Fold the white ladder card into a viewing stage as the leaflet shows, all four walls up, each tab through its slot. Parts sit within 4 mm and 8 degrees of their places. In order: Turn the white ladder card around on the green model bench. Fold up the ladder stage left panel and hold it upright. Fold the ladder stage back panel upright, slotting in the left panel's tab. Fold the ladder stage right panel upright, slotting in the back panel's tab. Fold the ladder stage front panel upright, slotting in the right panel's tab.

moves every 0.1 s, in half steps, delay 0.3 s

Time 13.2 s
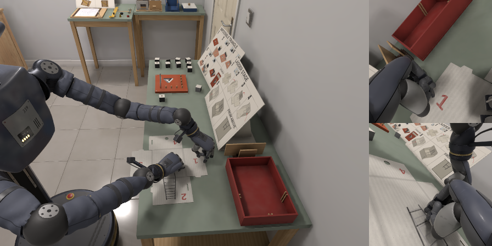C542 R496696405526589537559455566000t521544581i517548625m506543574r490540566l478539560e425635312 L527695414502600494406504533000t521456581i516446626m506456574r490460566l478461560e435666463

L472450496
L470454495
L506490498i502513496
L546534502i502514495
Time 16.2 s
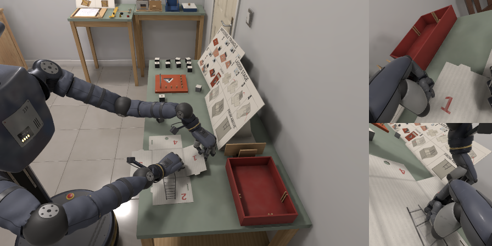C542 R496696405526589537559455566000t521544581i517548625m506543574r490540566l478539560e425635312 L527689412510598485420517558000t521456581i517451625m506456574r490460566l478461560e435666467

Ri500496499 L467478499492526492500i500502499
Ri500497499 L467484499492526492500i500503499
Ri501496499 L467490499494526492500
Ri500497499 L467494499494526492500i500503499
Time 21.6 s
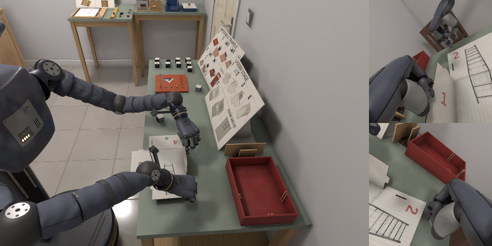C542 R507689362507599511599492514000t521544581i517547624m506543574r490540566l478539560e422622303 L509678411517593467460537584000t521455580i517451625m506456574r490460566l478461560e427672478

hold
Lt499504503i500501500
R504502505
R501500519
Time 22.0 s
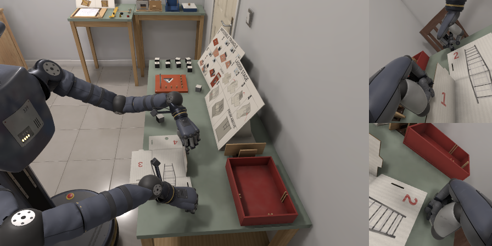C542 R508694360507599511599491514000t521544581i517548625m506543574r490540566l478539560e421623302 L509678411517593466460537584000t521455580i517451625m506456574r490460566l478461560e427672478

R498496531e509488516
R498476531e506480510
R498454527e502474506
R497446534e504470509
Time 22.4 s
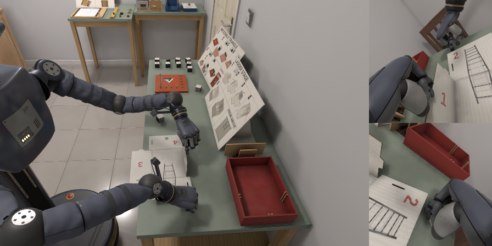C542 R507693362507599511599491514000t521544581i517548625m506543574r490540566l478539560e422622304 L509678411517593466460537584000t521456580i517452625m506456574r490460566l478461560e427672478

R500444541i500499500e507468517 Li500501500
R499450546e509470522
R497458549 Lt500504503
R497468549
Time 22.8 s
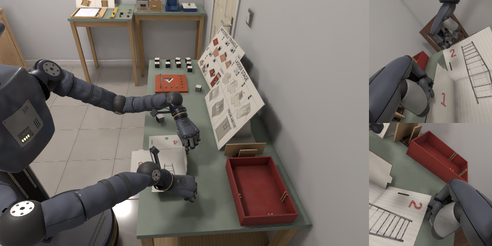C542 R507683369507599511599491514000t521544581i517548625m506543574r490540566l478539560e423616306 L509678411517593467460537584000t521456580i517452625m506456574r490460566l478461560e427672478

R498476548
R500484541
R500490537 Li499500500
R500494532i500501500
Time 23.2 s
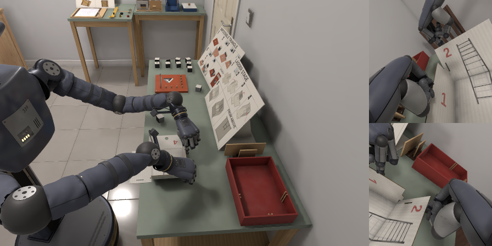C542 R505674379507599511599491514000t521544581i517547624m506543574r490540566l478539560e426612312 L509678411517593466460537584000t521456580i517453624m506456574r490460566l478461560e427672477

R501498528 Lt500503503
R499500524
R500502522i500502501
R502502521
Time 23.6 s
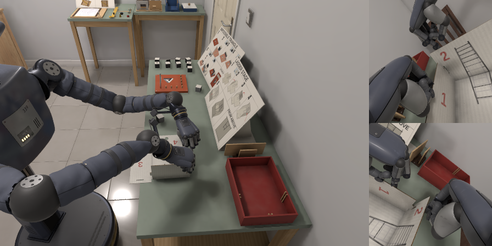C542 R505671387507599511599491514000t521544580i517547624m506543574r490540566l478539560e427611317 L509678411517593466460537584000t521456580i517452624m506456574r490460566l478461560e427672477

R501502519i499503501
Lt500503504
hold
R502504510
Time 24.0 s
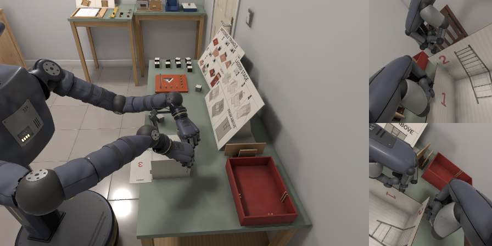C542 R504671391507599511599491514000t521544581i518547624m506543574r490540566l478539560e428611320 L509678411517593467460537584000t521456580i517452625m506456574r490460566l478461560e427672477

hold
R501502508
R504500498i499502501 Li500499500
R504494490
R504478490500502496500 Li500500499
R498464496499506492500i500501500 Li500501500
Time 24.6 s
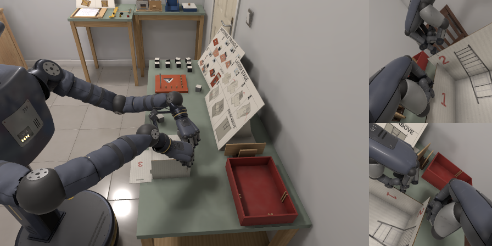C542 R504671391507599511599491514000t521544581i517548625m506543574r490540566l478539560e428610319 L509678411517593467460537584000t521456580i517452624m506456574r490460566l478461560e427672478

R477456507498508490500i500501500 Li500502500
R454458519498508490500i500501500
R429478527500508489500 Li500501500
R413504532499510487500i500502501 Lt499504504i500499500
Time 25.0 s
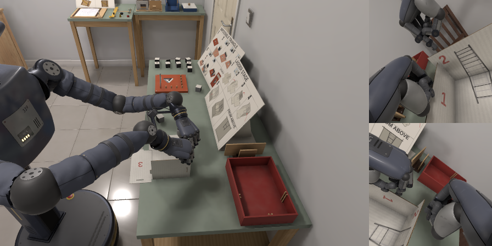C542 R502664391513599510598486511000t521544581i517547624m506543574r490540566l478539560e427606317 L509678411517593466460537584000t521455580i517452625m506456574r490460566l478461560e427672478

R408524534499510487500i500502501
R408534538498508490500
R411544537498508490500 Li500498501
R412548534498508490500
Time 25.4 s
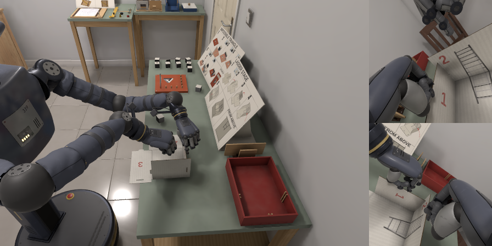C542 R484662397524597509597476504000t521544581i518547624m506543574r490540566l478539560e426602316 L509678411517593466460537584000t521456580i517452624m506456574r490460566l478461560e427672477

R416552533500508489500
R418558532499510487500 Li500499500
R422562530497510488500
R430566529498508490500e514580566
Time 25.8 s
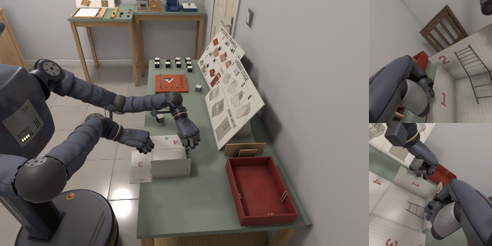C542 R464672405533594506595467498000t521544581i518548625m506543574r490540566l478539560e429607326 L509678411517593466460537584000t521456580i517452625m506456574r490460566l478461560e427672477

R443566524498508490500e505612550 Li499498501
R453564517497510488500e497614545
R468558511499510487500e490592539
R482550508500508489500e490554539 Li499499500
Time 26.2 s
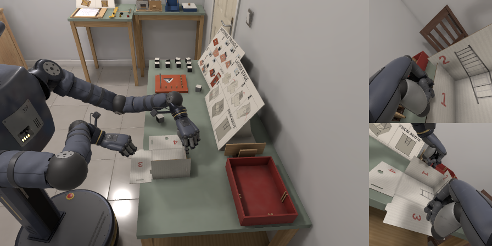C542 R449685411541591503591459492000t521544581i518548625m506543574r490540566l478539560e432624340 L509678411517593466460538584000t521456580i517452624m506456574r490460566l478461560e427672477

R494538502499506492500e495518535
R501526502500504494500e497506525
R504514500e498502512
Li499498501
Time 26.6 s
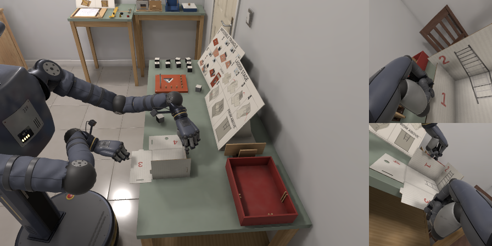C542 R443695412549587500586451487000t521544581i518548625m506543574r490540566l478539560e430637348 L509678411517593466460538584000t521456580i517452625m506456574r490460566l478461560e427672478

hold
Li499499500
hold
R509504501
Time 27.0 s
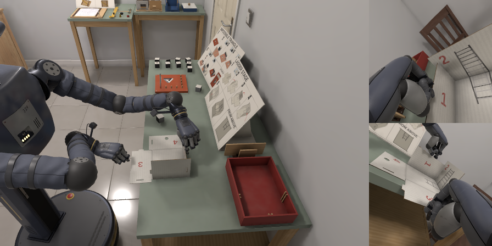C542 R444697413551586499585450486000t521544581i518548625m506543574r490540566l478539560e430638350 L509678411517593466460537584000t521456580i517451625m506456574r490460566l478461560e427672478

R515504500498502501500 Li500498501
R520504501
R519502503 Li500502500
R513496501
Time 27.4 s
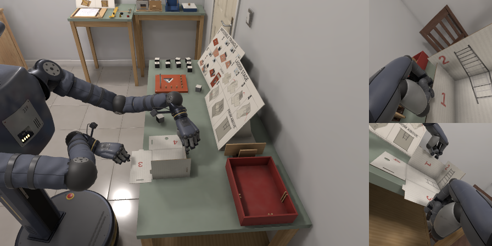C542 R445697412550586498585450486000t521544581i518548625m506543574r490540566l478539560e430637350 L509678411517593466460537584000t521456580i517450625m506456574r490460566l478461560e427672478

R509492501i499503501
R509484501i499505502e501500491
R510474502i498506502e501500487 Lt500504505
R514464503e503494481
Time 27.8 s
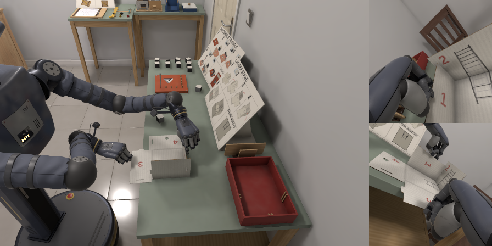C542 R447696413550586498586450486000t521544581i518544623m506543574r490540566l478539560e431636349 L509678411517593466460537584000t521456580i517451625m506456574r490460566l478461560e427672478

R522456502i498507502e504488479
R536448503i498508503e503486477
R538452504e502490480
R504488500e501500493
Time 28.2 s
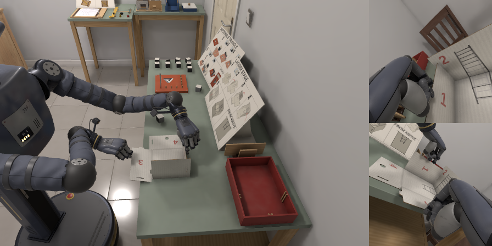C542 R448688413550587498586450486000t521544581i518544623m506543574r490540566l478539560e431635346 L509678411517593466460537584000t521456580i517451625m506456574r490460566l478461560e427672477

R464532496i498510503e498512516
R455564495e495518530 Lt500504504
R471574499i499503501e495518530 Li500499500
R503550501i500497499e498508516 Li500501500
